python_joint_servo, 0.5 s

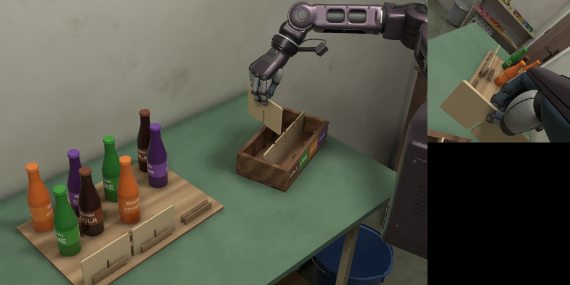R joints 103 64 -105 90 130 -61 -58, 497 -233 238, 3 9 -100, 29 95 9, 0, tips 13 34 103, 20 44 105, 5 44 105, -8 32 50, -17 33 45. Torso joints 695. Base. Camera -13 789 915, 44 -69 -58, -84 -54 1
arm.servo_j([1.803, 1.120, -1.826, 1.577, 2.272, -1.058, -1.006])
arm.gripper.move(0.000)
arm.move_thumb(0.013, 0.034, 0.103)
arm.move_index(0.020, 0.044, 0.105)
arm.move_middle(0.005, 0.044, 0.105)
arm.move_ring(-0.008, 0.032, 0.050)
arm.move_little(-0.017, 0.033, 0.045)
torso.move(0.695)
base.move(0.000, 0.000, 0.000)

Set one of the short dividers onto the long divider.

arm.servo_j([1.634, 1.065, -1.842, 1.268, 2.419, -1.309, -1.585])
arm.move_thumb(0.020, 0.070, 0.079)
arm.move_index(0.015, 0.024, 0.093)
arm.move_middle(0.004, 0.025, 0.091)
arm.move_ring(-0.008, 0.031, 0.049)
